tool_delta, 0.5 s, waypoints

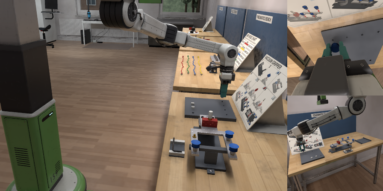R 432 460 1245, 0 100 0, -17 0 -99, 28. Base. Camera 528, 1 36 93, 100 -2 0

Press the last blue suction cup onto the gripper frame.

R452659434500500500472 B500500500
